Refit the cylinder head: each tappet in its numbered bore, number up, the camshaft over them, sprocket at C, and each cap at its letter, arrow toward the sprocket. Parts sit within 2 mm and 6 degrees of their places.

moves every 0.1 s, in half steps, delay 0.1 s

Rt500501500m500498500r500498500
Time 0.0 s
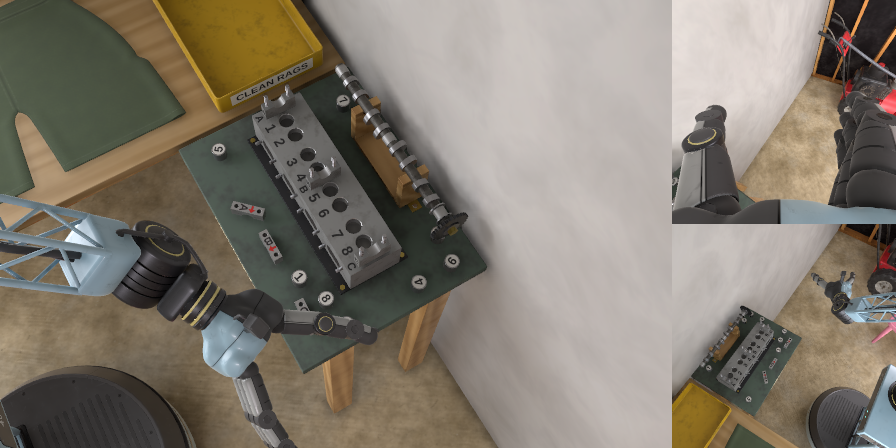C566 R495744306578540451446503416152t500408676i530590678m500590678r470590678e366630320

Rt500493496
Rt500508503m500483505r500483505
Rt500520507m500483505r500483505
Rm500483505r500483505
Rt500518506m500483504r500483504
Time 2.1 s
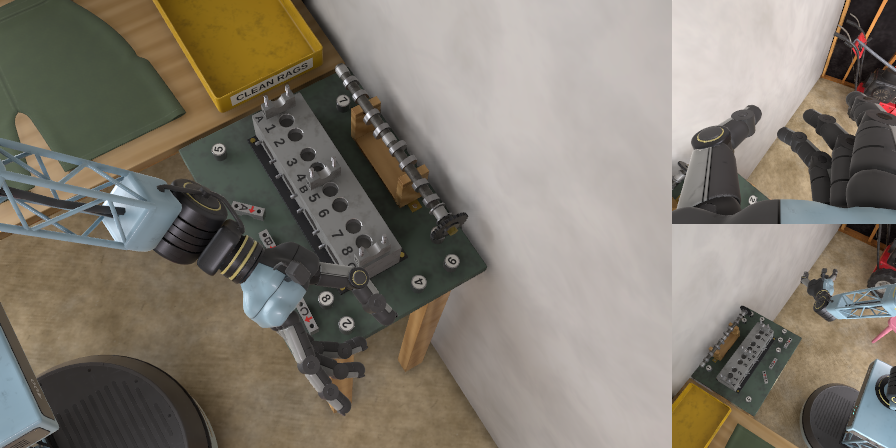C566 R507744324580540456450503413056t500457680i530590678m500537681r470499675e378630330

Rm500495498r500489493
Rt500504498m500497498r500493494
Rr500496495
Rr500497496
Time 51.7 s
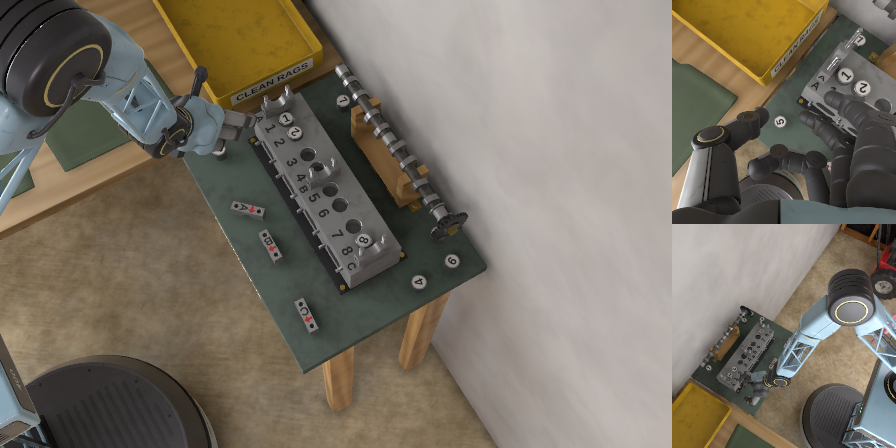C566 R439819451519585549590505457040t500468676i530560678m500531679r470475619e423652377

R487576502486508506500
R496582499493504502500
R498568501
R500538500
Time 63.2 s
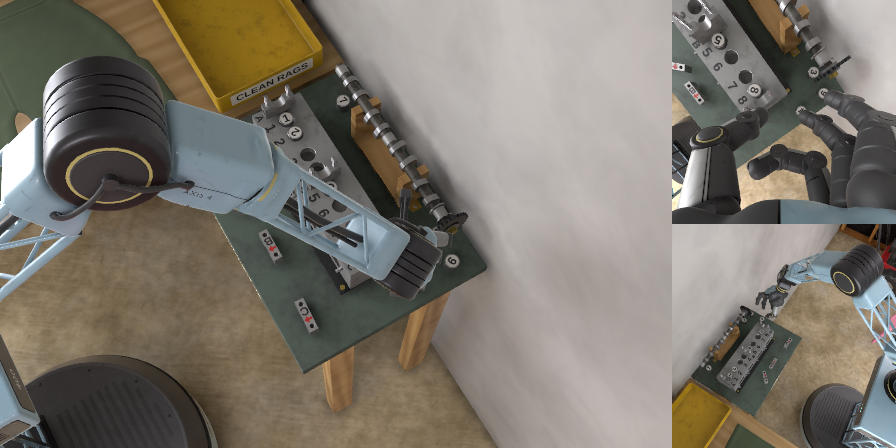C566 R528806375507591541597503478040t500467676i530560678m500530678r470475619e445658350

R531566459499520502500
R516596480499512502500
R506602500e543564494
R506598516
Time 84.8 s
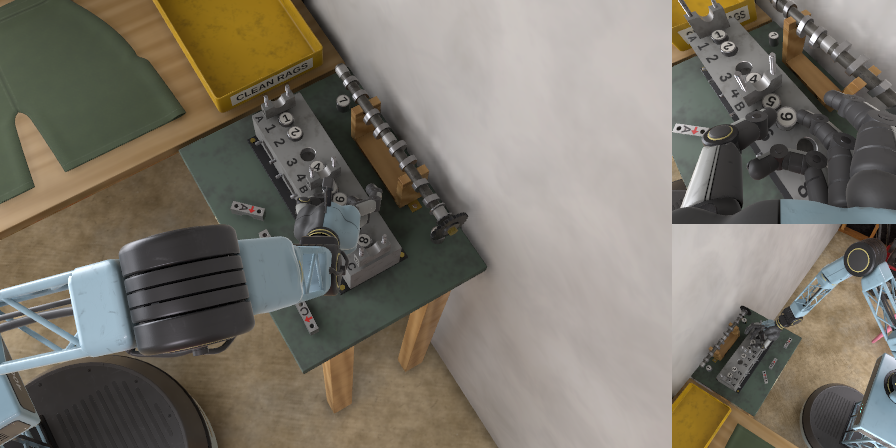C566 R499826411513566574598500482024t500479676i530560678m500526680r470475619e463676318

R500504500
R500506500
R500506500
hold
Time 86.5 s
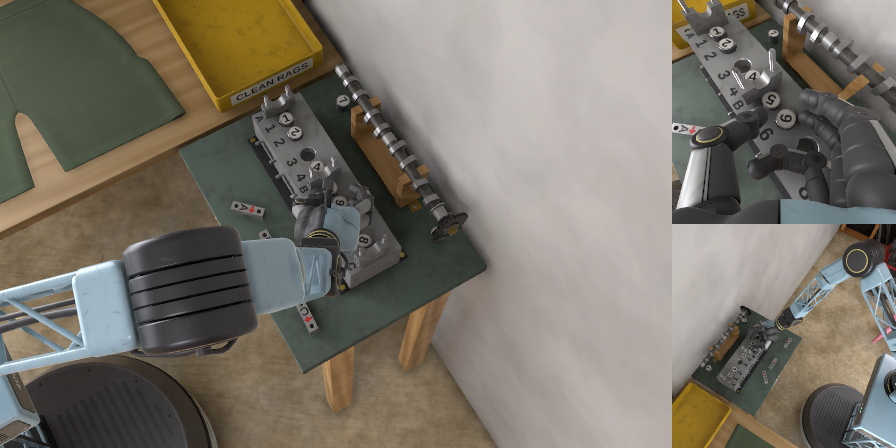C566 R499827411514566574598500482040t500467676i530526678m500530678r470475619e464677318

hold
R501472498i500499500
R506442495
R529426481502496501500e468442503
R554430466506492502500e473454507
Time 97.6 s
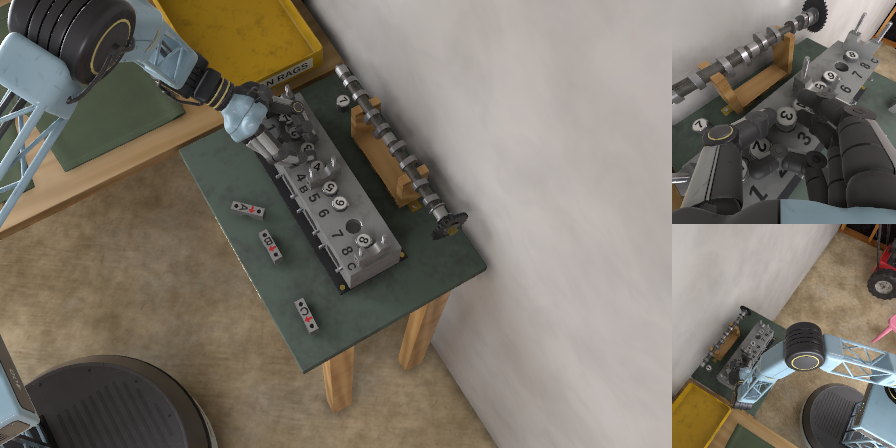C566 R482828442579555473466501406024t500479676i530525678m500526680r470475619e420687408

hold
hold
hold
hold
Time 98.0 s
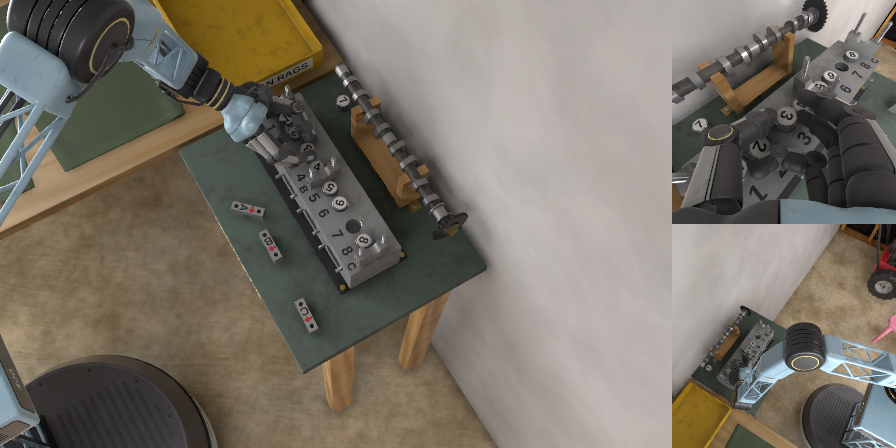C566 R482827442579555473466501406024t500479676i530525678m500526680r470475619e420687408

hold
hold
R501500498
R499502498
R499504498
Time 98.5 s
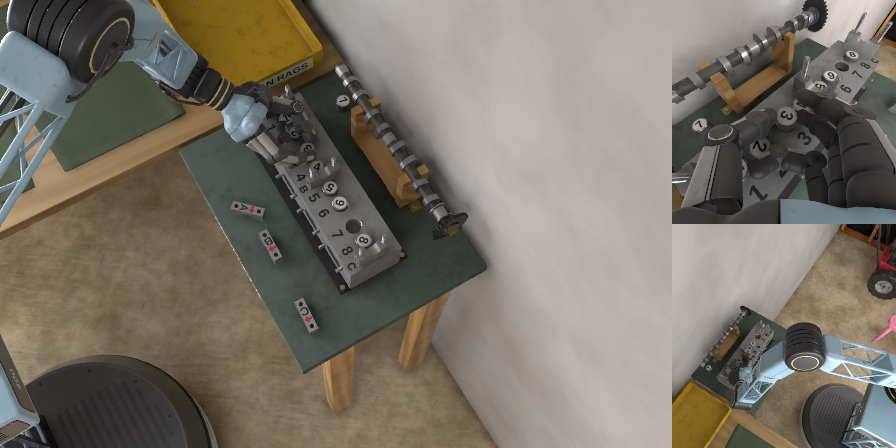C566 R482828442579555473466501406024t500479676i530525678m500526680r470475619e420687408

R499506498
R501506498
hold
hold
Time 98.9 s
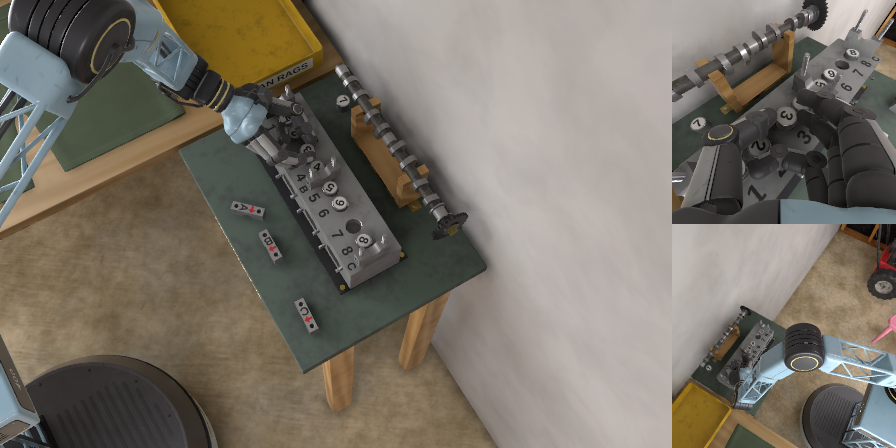C566 R482829442579555473466501406024t500479676i530525678m500526680r470475619e420688408

Rt500496500i500504500m500501500
Rt500485499i500511500m500504500
Rt500487498m500505500
R500498500t500487498i500508500
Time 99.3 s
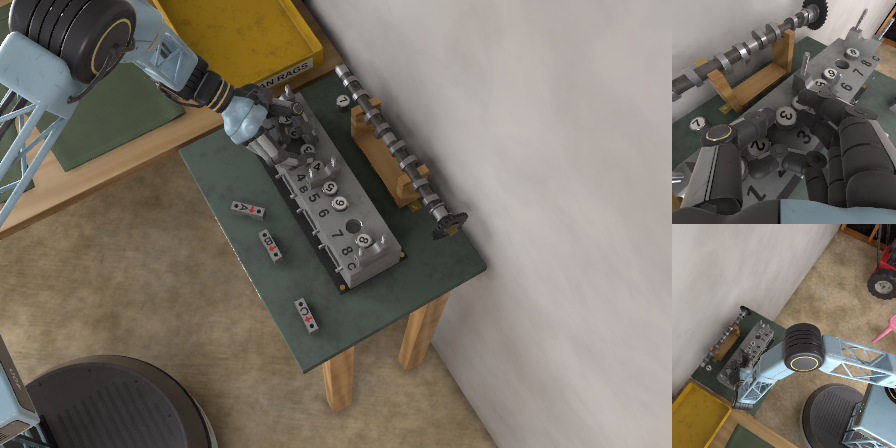C566 R482829442579555472466501406029t500475676i530528678m500527680r470475619e420688408

Rt500494500i500504500m500502499
Rt500499501m500500499
Rt500502501
Rt500503501m500500499
hold
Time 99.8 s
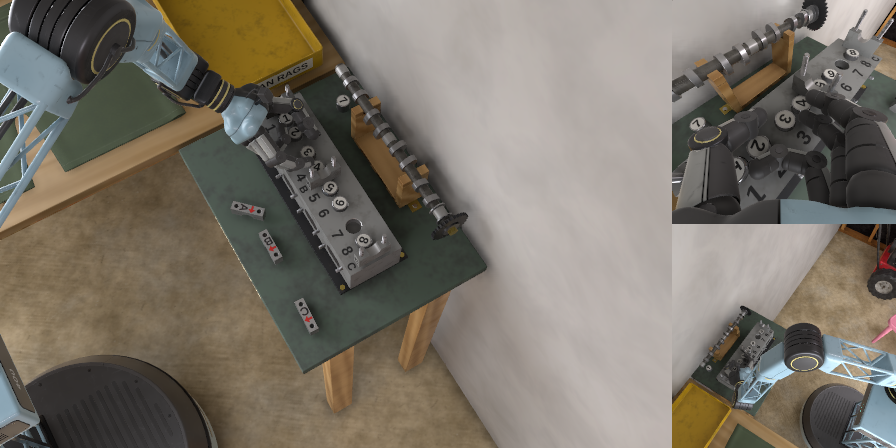C566 R482829442579555472466501406041t500466676i530536678m500530679r470475619e420688408

R500500500
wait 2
R499470502
R502442507501500502500
R507424531503502509500
R511430560505506518500
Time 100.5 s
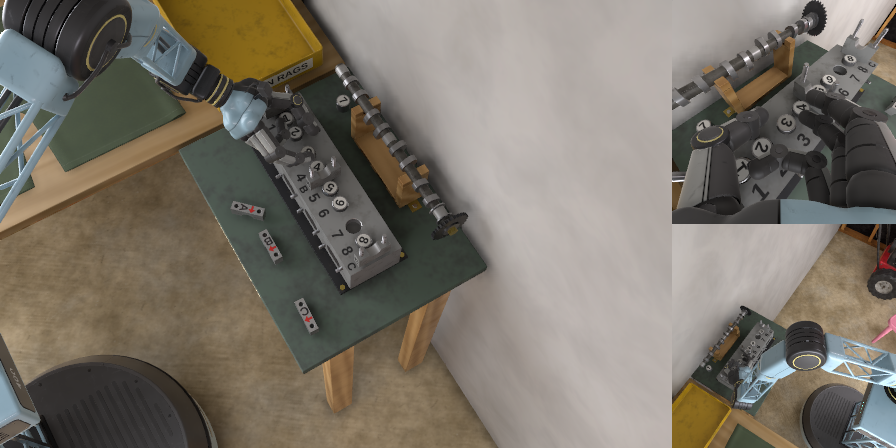C566 R482821443578556473466502406040t500467676i530536678m500530678r470475619e419680404

R517450589505506526500
R520474602505506531500
R522486607507508531500
R522490607509508532500
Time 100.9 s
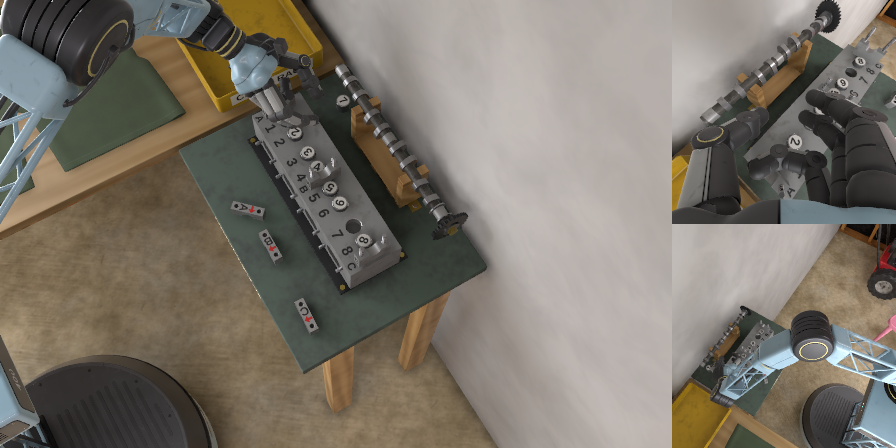C566 R485812462565571472462498408040t500467676i530536678m500530678r470475619e425682401

R520494600508506529500
R519498591509504526500
R514524573506504521500
R510564549504502514500
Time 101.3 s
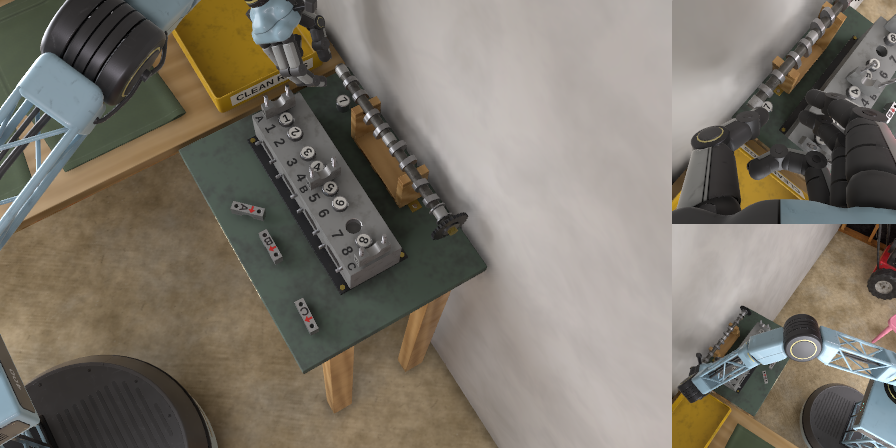C566 R489811482547584473458495409040t500467676i530536678m500530678r470475619e430698405

R510594524504500507500
R515594505
R524580490
R528572483
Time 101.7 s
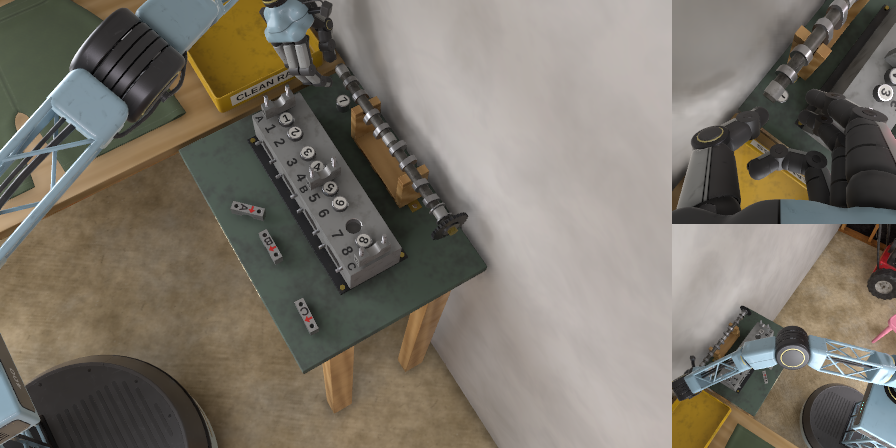C566 R491826487542587473457493410040t500467676i530536678m500530678r470475619e431711407

R532566484
R529560486
R527550487
R522542488
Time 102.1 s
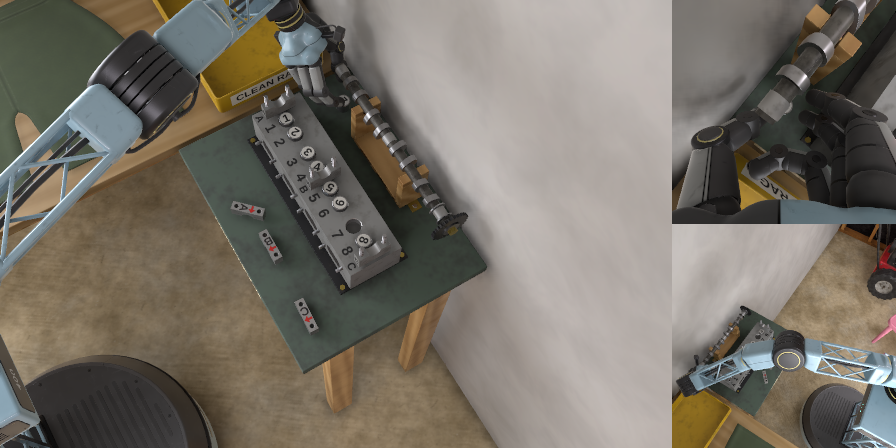C566 R497841484543587474457494410040t500467676i530536678m500530678r470475619e433723407

R516530490500500500500
hold
hold
hold
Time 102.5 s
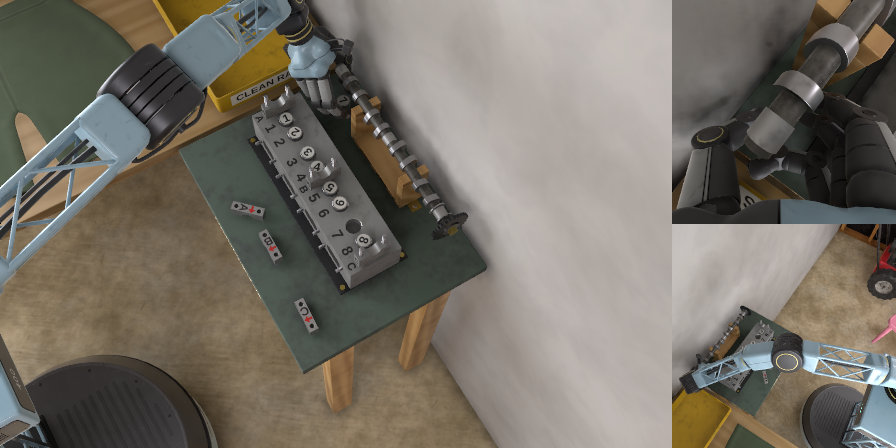C566 R500847482543587474457494410040t500467676i530536678m500530678r470475619e434728407

R500500500
Rt500510500m500490500
hold
Rt500509500
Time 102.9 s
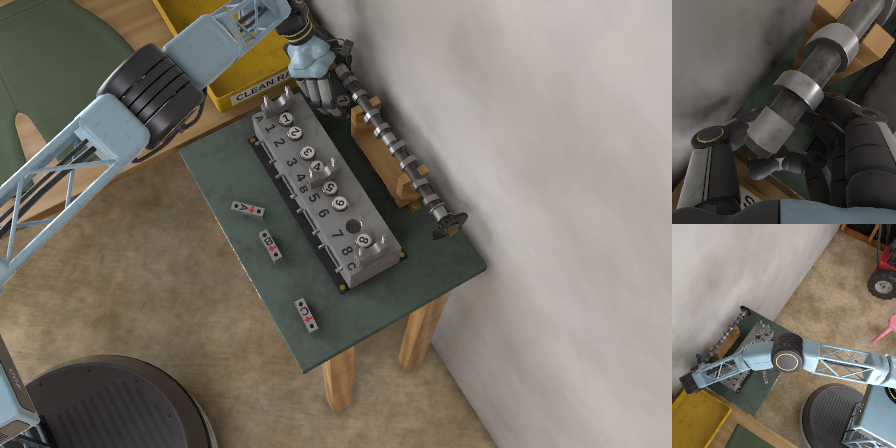C566 R500847482543587474457494410038t500468676i530536678m500529678r470475619e434728407

Rt500505500m500494499
Rt500507499m500492498
Rt500510498m500489497
Rt500512497m500486496
Rt500513496
Rt500513495m500485495
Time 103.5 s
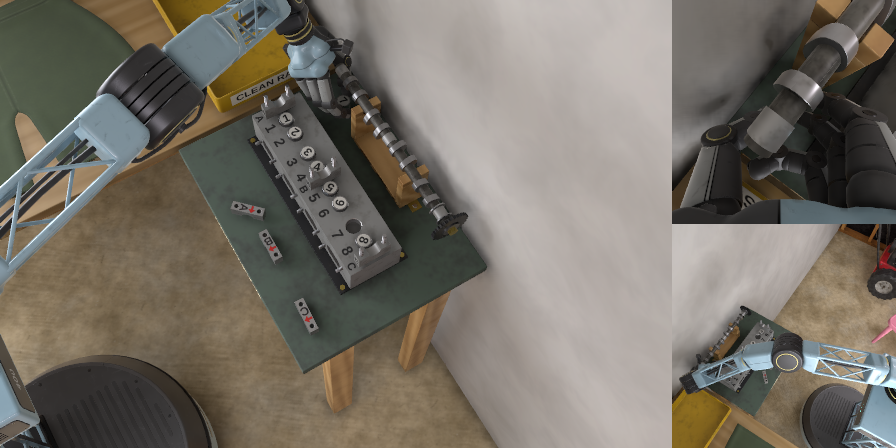C566 R500847482543587474457494410024t500477677i530536678m500524679r470475619e434728407

Rt500513494
hold
hold
hold
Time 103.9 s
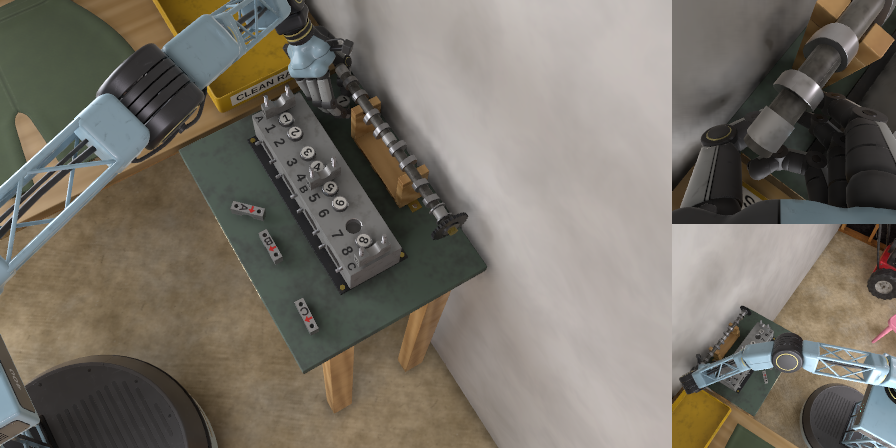C566 R500847482543587474457494410024t500478675i530536678m500525679r470475619e434728407

R488476505
R474448511
R461420520
R458408521
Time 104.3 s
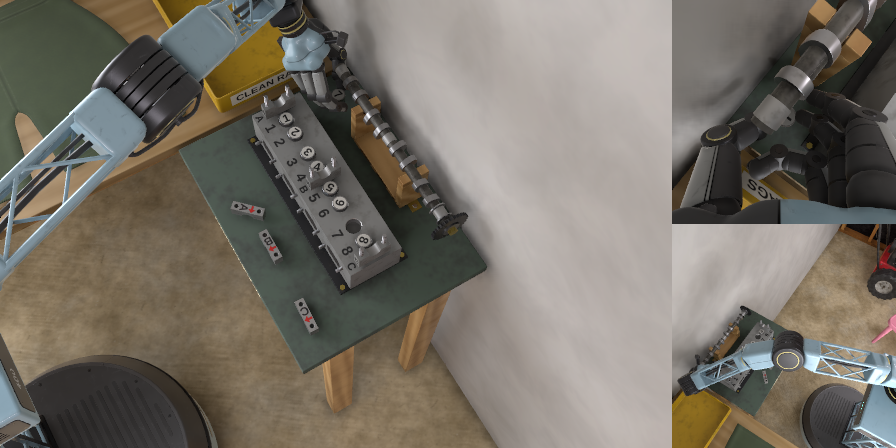C566 R496838484543587474458494410024t500478675i530536678m500525679r470475619e433720407

R471398514
R484394504
R498394487
R506404466499498502500e506410466
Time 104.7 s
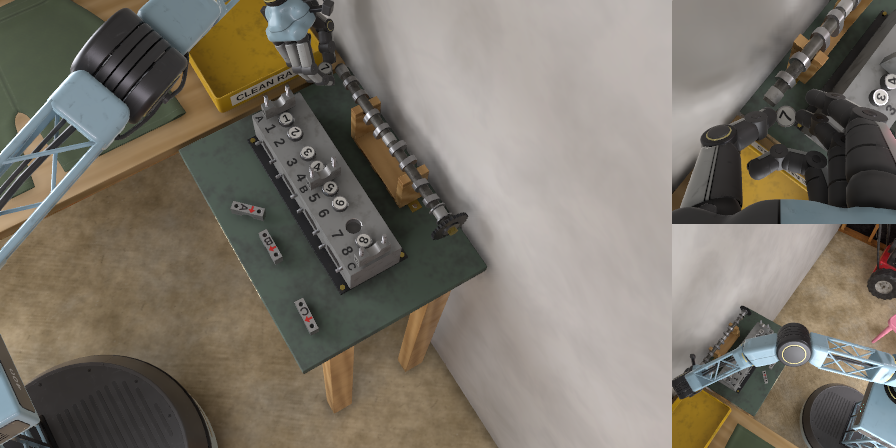C566 R491816485543586474458494410024t500478675i530536678m500526679r470475619e432703404

R513432437498496501500e514406446
R515462408498494501500
R518486393498494501500
R520494391498492501500
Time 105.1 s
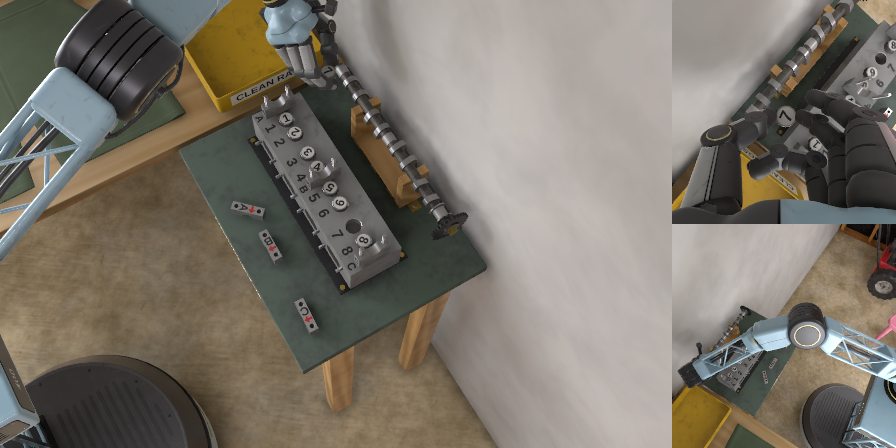C566 R494807468544586476462493408024t500478675i530536678m500526679r470475619e436684391

R518496393498492501500
R518496393498492501500
R518498391498494501500
R518498391498494501500
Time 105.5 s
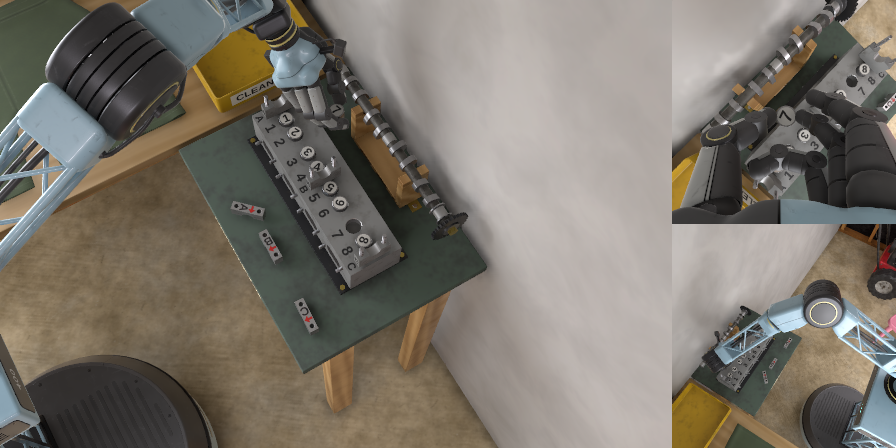C566 R498806446546586477468492406024t500478675i530536678m500526679r470475619e440671377

R516498392498494501500
R518496391498492501500
R518496391498492501500
R518500393497492503500
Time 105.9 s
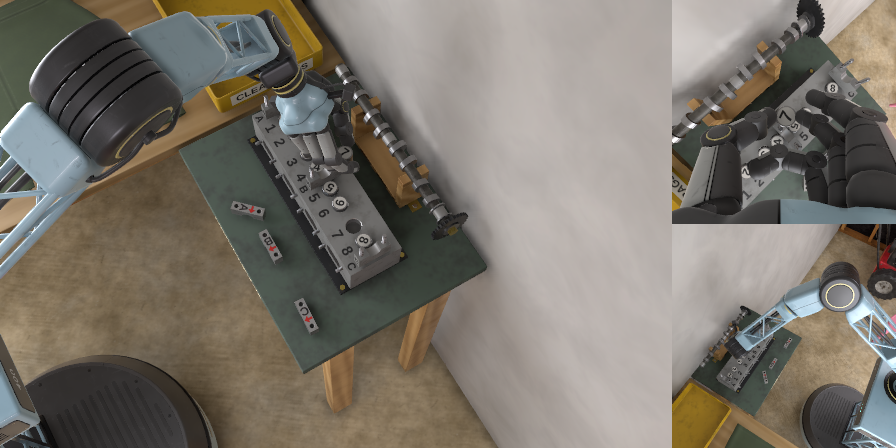C566 R502806423547586479473491404024t500478675i530536678m500526679r470475619e442661363

R516512398498494501500
R515530407498494501500
R509558434
R506576464
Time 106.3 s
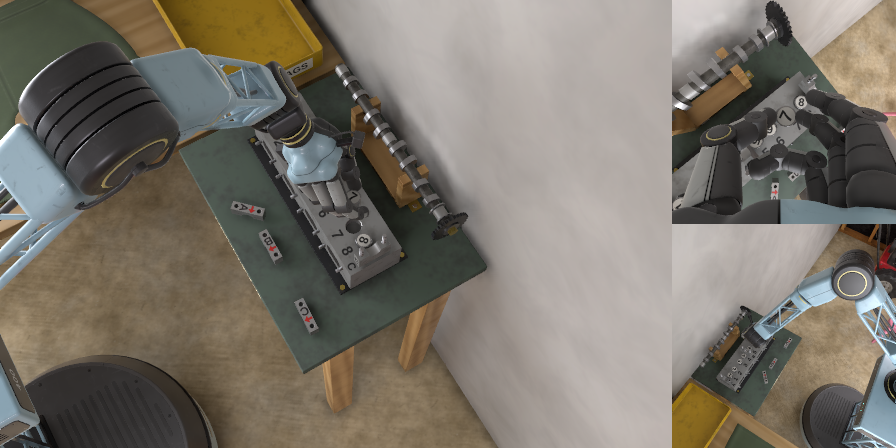C566 R505812404547586480477490403024t500478675i530536678m500526679r470475619e444659355

R501572490
R500552500
R498524499500498500500
hold
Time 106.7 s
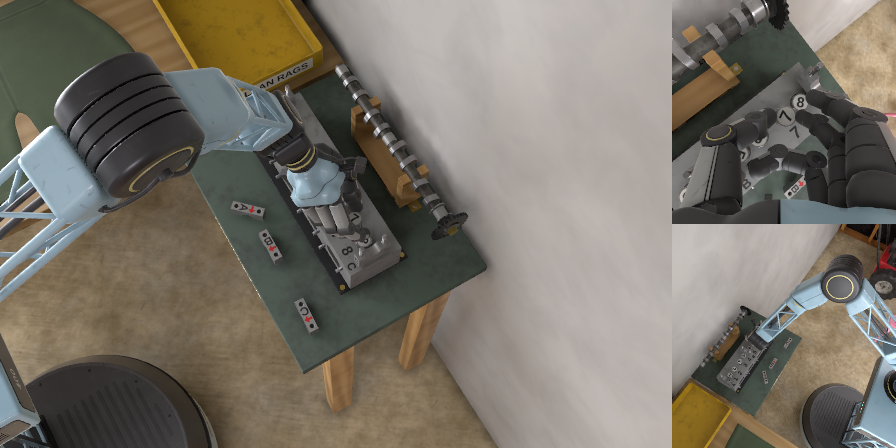C566 R505824403546586480478489403024t500478675i530536678m500526679r470475619e448667359

R500498500
hold
hold
R499502502496500501500
R499506504492500500500
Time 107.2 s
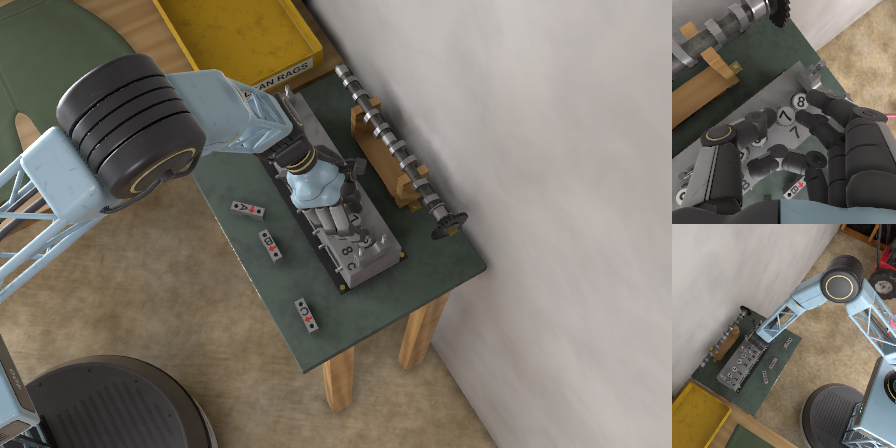C566 R505824403546586479478488403024t500478675i530536678m500526679r470475619e448667359

R499510504494500500500
R499508502
R501504498
R500504500
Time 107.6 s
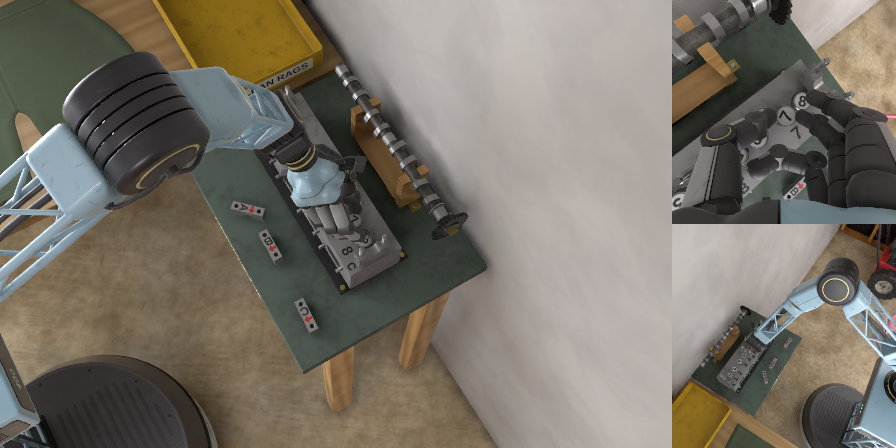C566 R505825403546586477478486403024t500478675i530536678m500526679r470475619e448669361

R500504500
R500504500
hold
hold
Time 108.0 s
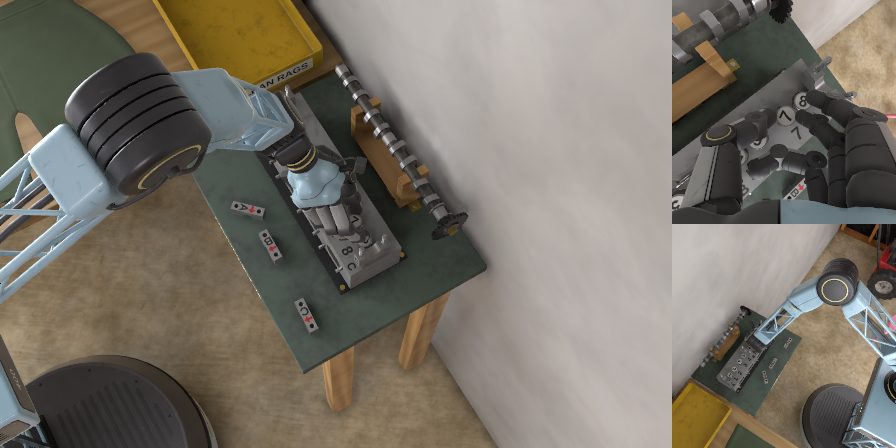C566 R505826403546586477478486403024t500478675i530536678m500526679r470475619e449670361

hold
Rt500485500i500490501m500507500
Rt500486499m500510500
Rt500487498i500490500
Rt500491499i500492499m500505499
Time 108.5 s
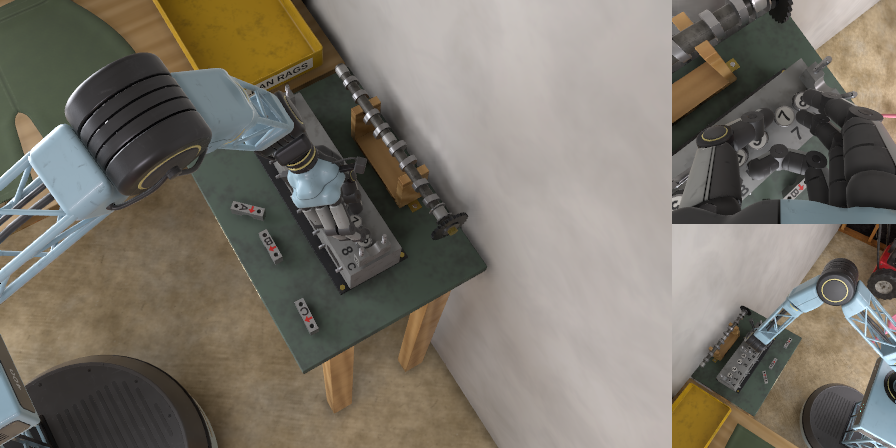C566 R505826403546586477478486403040t500469675i530529679m500531679r470475619e449670361

Rt500498501m500499499
Rt500502502m500496499
hold
hold
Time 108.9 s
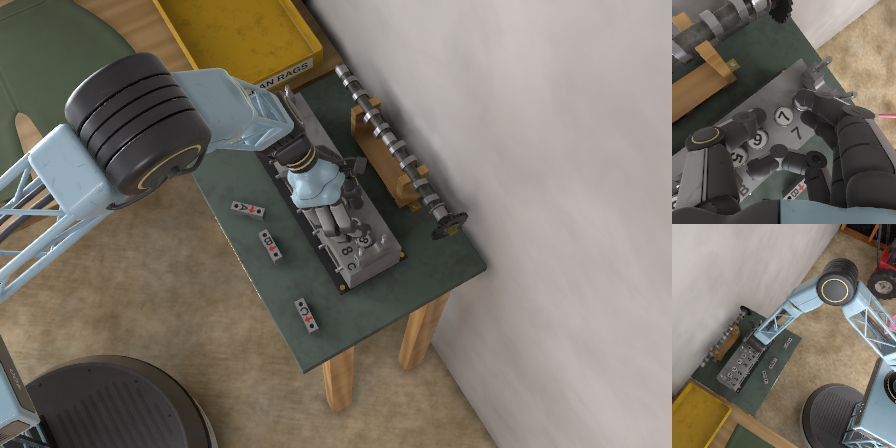C566 R505826403546586477478486403045t500464675i530523678m500533678r470475619e449670361

hold
hold
R502476501500496500500
R503452503499492502500
R506450508497480503500
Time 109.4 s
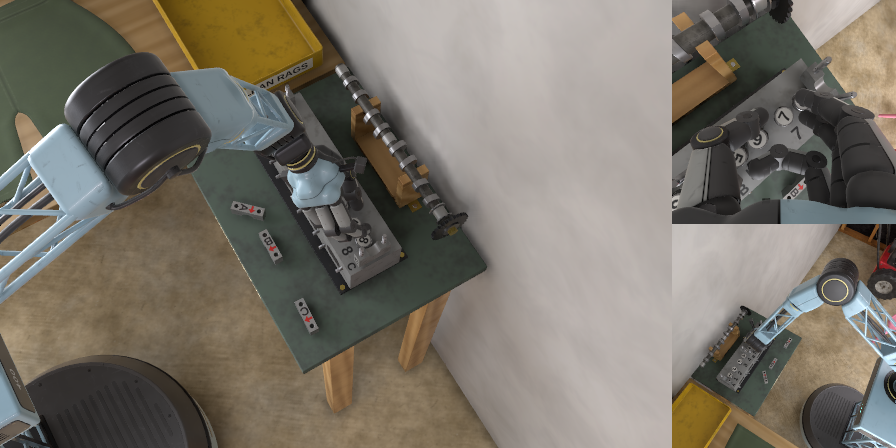C566 R505825403546586477479486403041t500467676i530523678m500531678r470475619e448668360

R510468516494470505500
R513486519494466507500
R515490519494464507500
R514494517494464507500
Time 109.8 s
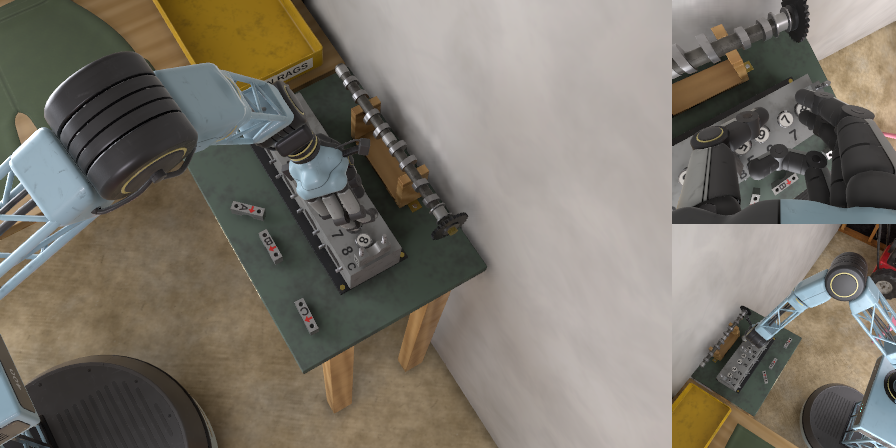C566 R507817407547587484501481402041t500467676i530523678m500531678r470475619e447663355

R513498519494464507500
R514500517494464507500
R514500517492464506500
R514498517493466504500
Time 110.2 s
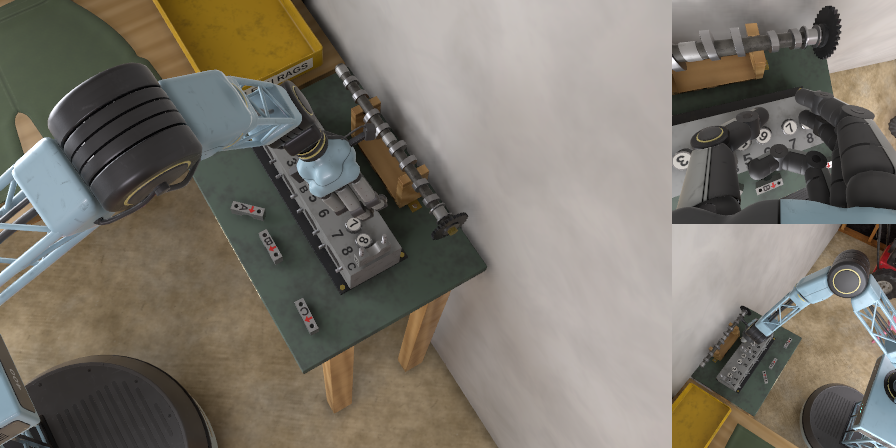C566 R510817410546588492528477407041t500467676i530523678m500531678r470475619e449663352

R515498519493466504500
R513498519493464504500
R513500519493464502500
R513500519493464502500
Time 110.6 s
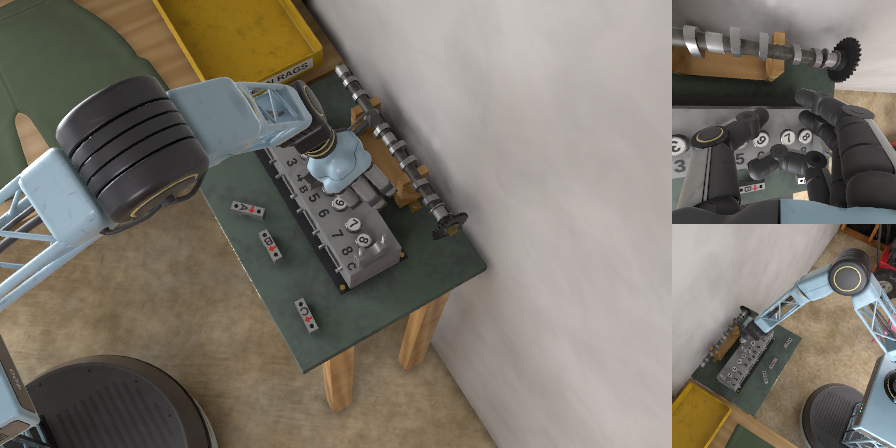C566 R513817415545590499551473419041t500467676i530523678m500531678r470475619e450665350

R513500519491464502500
R514498517491464502500
R513498519491464502500
R515498519492466500500
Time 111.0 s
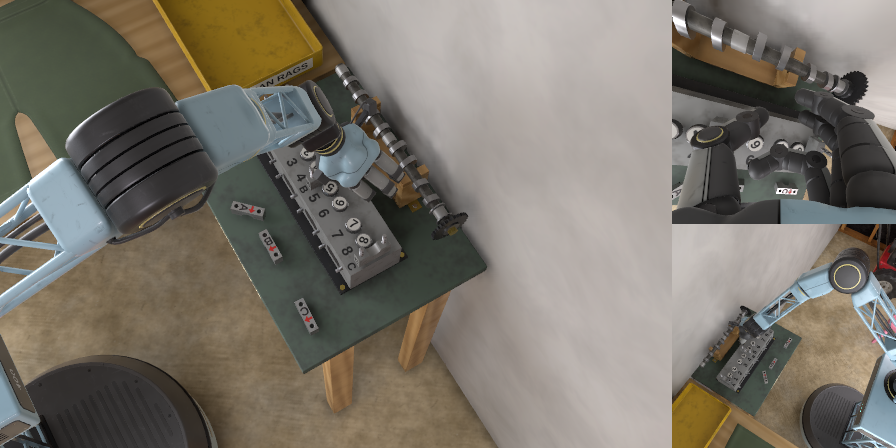C566 R516817418543590504569470434041t500467676i530523678m500531678r470475619e452666348

R516500517492466500500
R513500519492464500500
R513498519492464498500
R513500519492464498500
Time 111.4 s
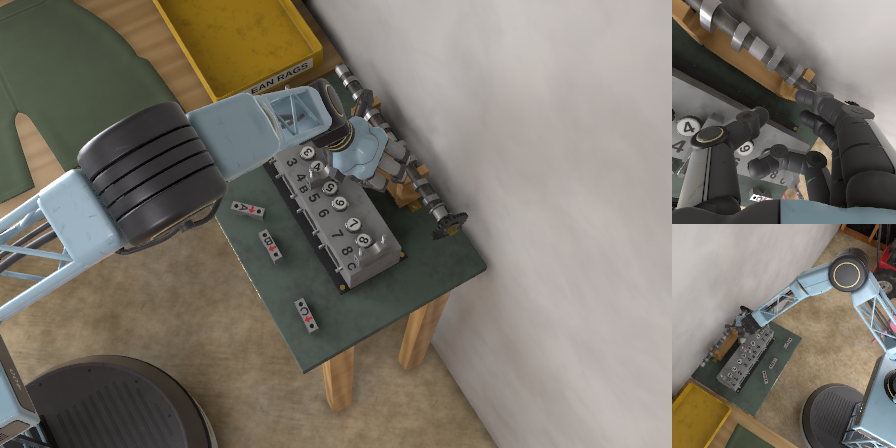C566 R519816423541591509585466459041t500467676i530523678m500531678r470475619e455669345

R513500519492464498500
R514498517493464496500
R514498517493466496500
R511500518493466496500
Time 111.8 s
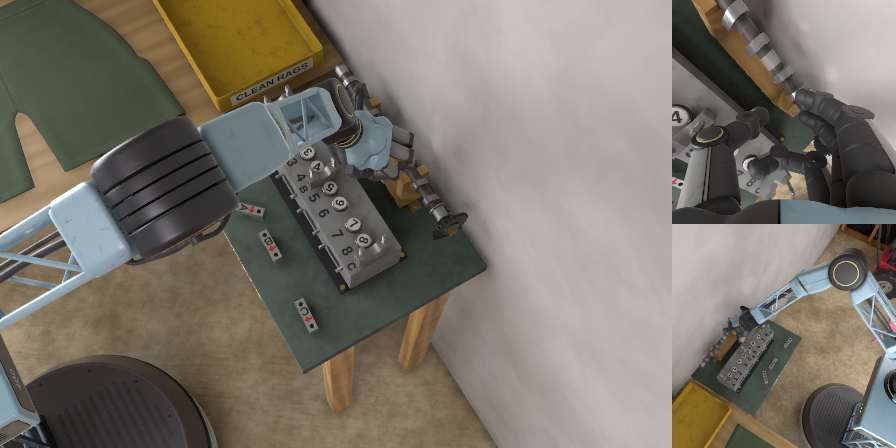C566 R522816426540590514591462481041t500467676i530523678m500531678r470475619e457671343

R513500520493464496500
R516500517493466494500
R514504515495470496500
R512512516497478497500
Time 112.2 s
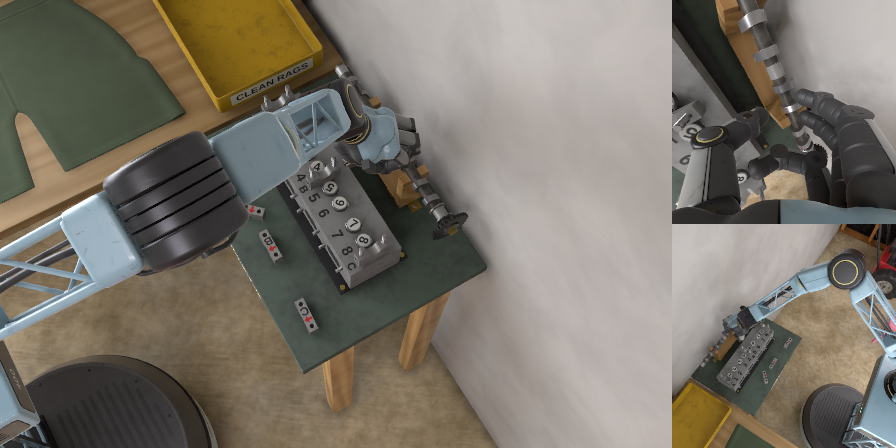C566 R525816431539590520591459510041t500467676i530523678m500531678r470475619e460676340

R513516512497486497500
R507512506
R502504501500498500500
hold
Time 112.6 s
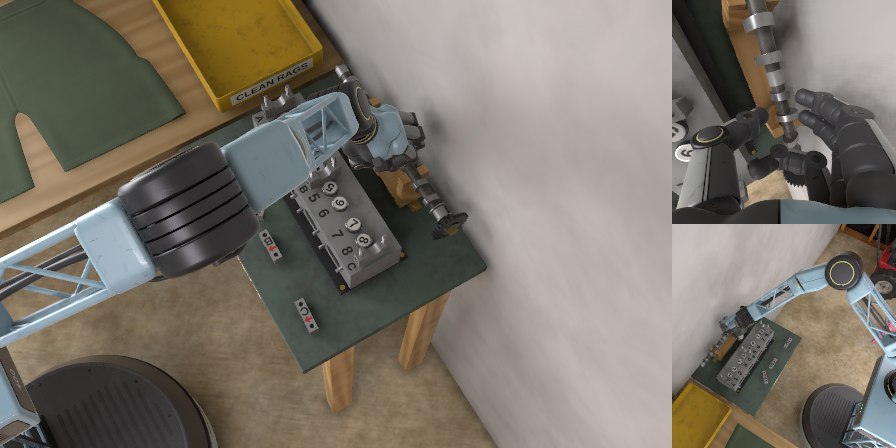C566 R527819433538590521589458519041t500467676i530523678m500531678r470475619e462679341

hold
R509514505
R515526507
R517534507
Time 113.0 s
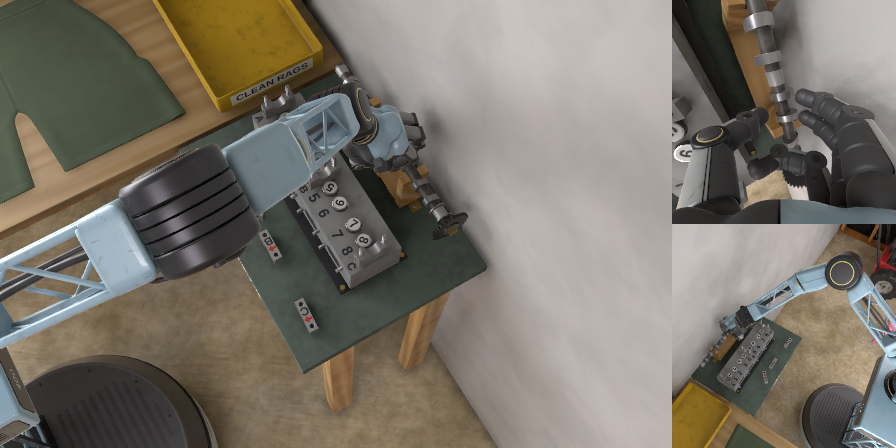C566 R527820433538590522589458519041t500467676i530523678m500531678r470475619e462680341

R515530507
R511526505
R509522505
R505512504
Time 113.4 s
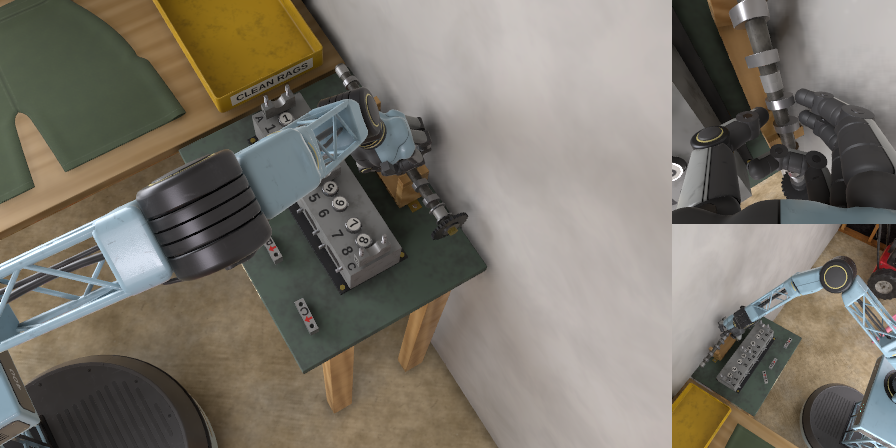C566 R531827434538590522589458518041t500467676i530523678m500531678r470475619e465688343

hold
R500498500
hold
Rt500511500i500492500m500490500r500502507
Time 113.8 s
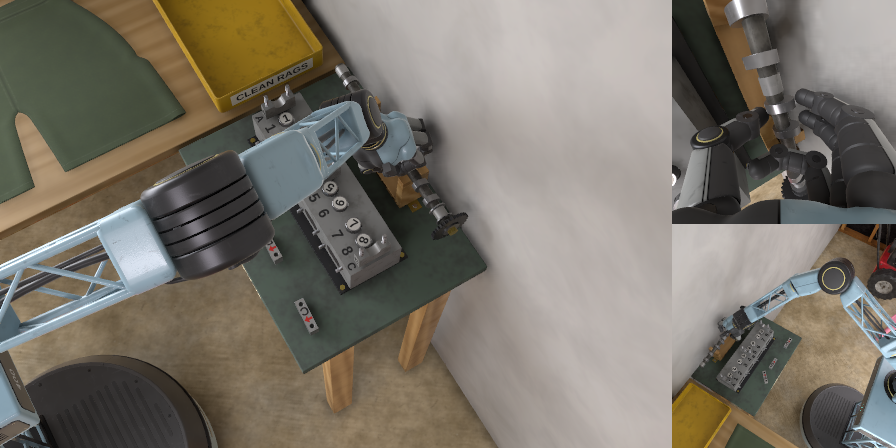C566 R531828435538590522589458518041t500467676i530523678m500531678r470475619e465688343

R500500500t500515500i500485495m500486497r500502508
Rt500515500i500485494m500486496r500502508
Rt500510500i500485494m500485495r500501507
Rt500516498i500485493m500485494r500501506
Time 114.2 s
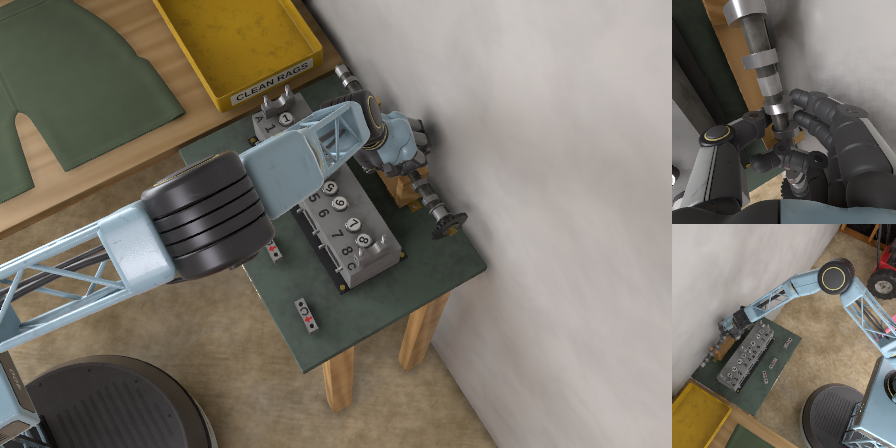C566 R531828435538590522589458518021t500476677i530513675m500520676r470476627e465688343

Rt500518497i500486493m500485494r500500506
Rt500521494i500486493m500485494r500500505
Rt500525491r500500505
Rt500527488
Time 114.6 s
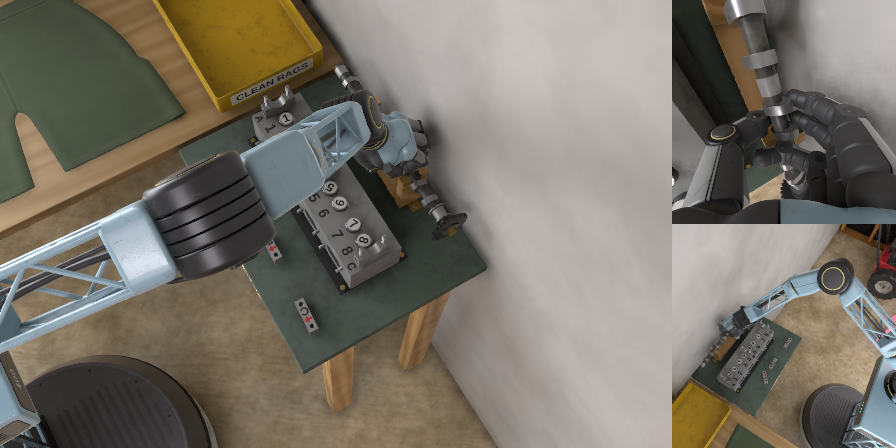C566 R531828435538590522589458518016t500478679i530511674m500518676r470477634e465688343

Ri500486493m500487494
Rt500505496r500501502
Rt500507494r500501503
Rt500509493r500502504
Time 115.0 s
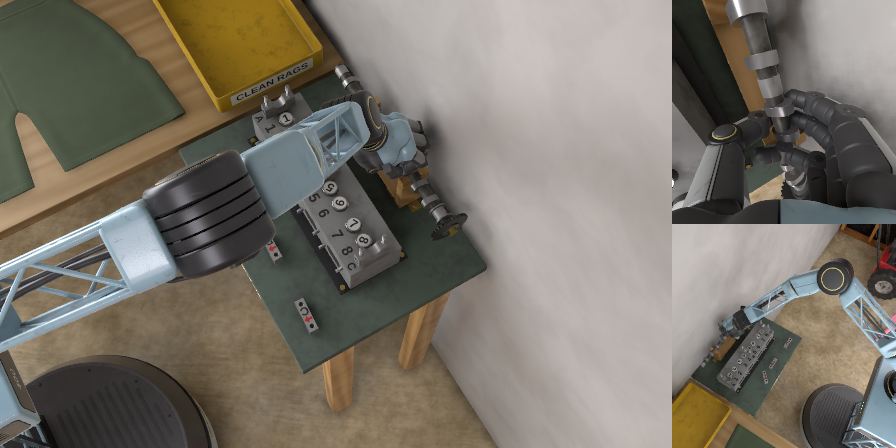C566 R532829435538590521589458519014t500478678i530509674m500516675r470476635e465688344

R496492499t500514492r500504506
R494484498498500499500t500521490r500506508
R495472496t500526489m499490495r500507509
R494458498
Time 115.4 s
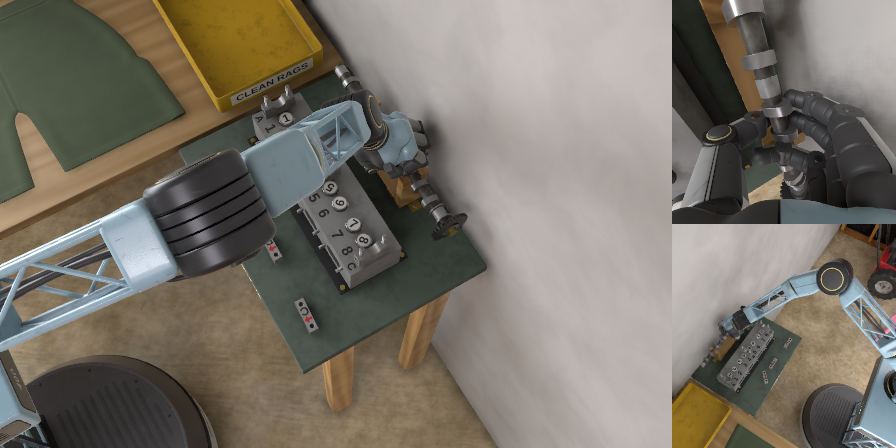C566 R532828435539590520589458519014t500477676i530508673m500515675r470476636e464688344

R494448498
R496448499t500509499r500501500
R497450497t500513499
R497462497t500516498m500487494r500499498
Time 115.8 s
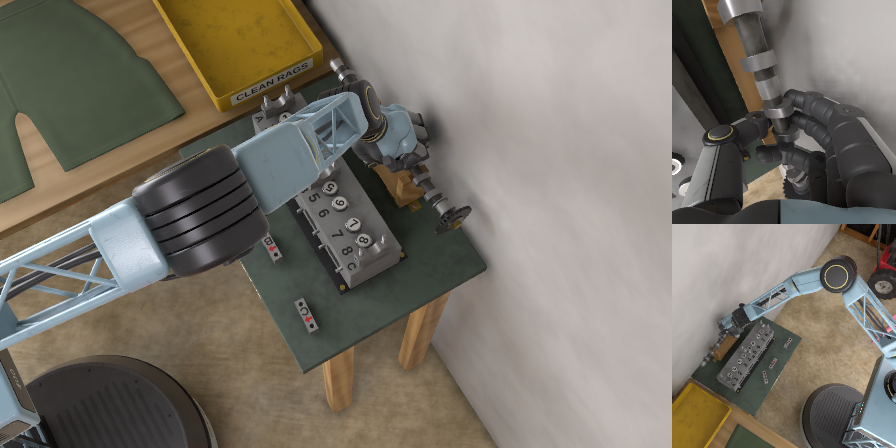C566 R531821435539590520588457519015t500478677i530508673m500516675r470477637e463684342

Rt500521495i500490495m500490495
Rt500527490r500500501
Rt500528488
R499488498499500502500
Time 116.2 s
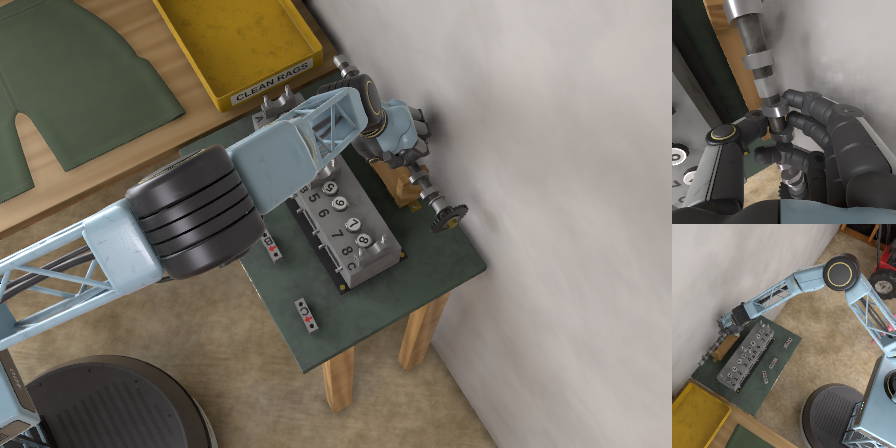C566 R531818435539590520589457519015t500476680i530507673m500514674r470477636e463682341

R493478496495500509500
R490468493490500518500t500511494
R484458489488500528500t500512493r500501501
R479456485483500535500t500513492
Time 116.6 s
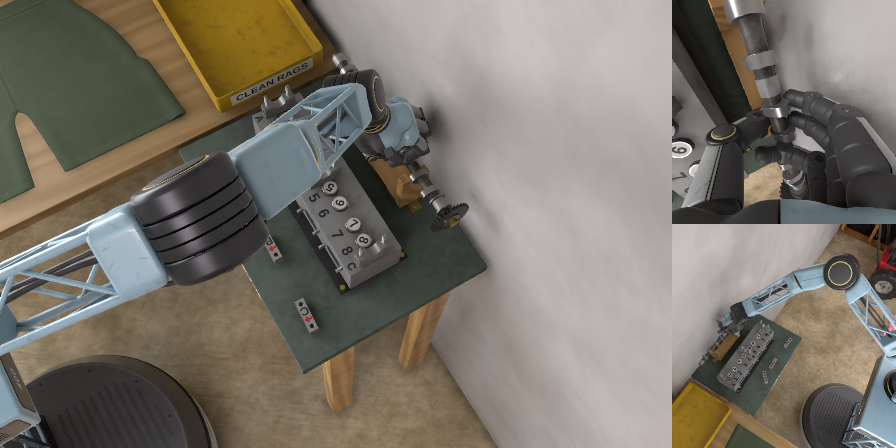C566 R530816434534593517591463520015t500477679i530508673m500514674r470477636e464683339

R469464485483498537500t500519491r500502502
R461476482483498537500t500525489r500502503
R451482475483500535500t500527488r500502503
R441486466485500529500
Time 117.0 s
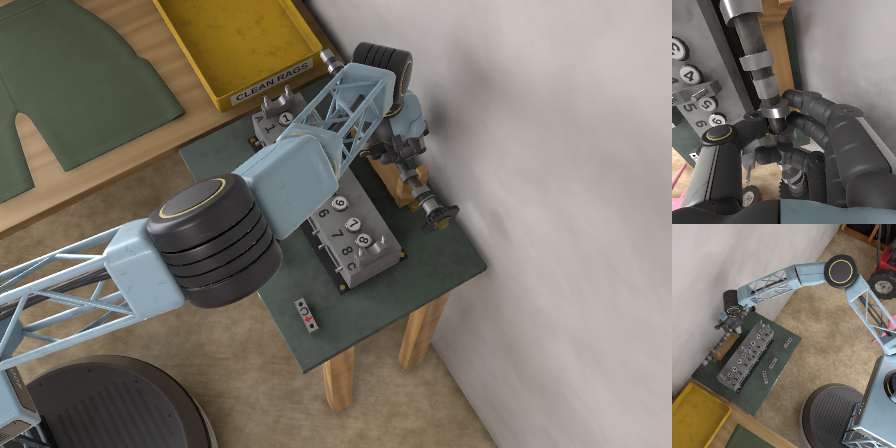C566 R523810430507600504597492524015t500476677i530506673m500514674r470478636e467691336

R434488462492500519500e499484481
R429490458t500511498r500498499e494464471
R427490457t500515496r500496497e489454466
R430494460499500502500t500520495r500494496e487456467
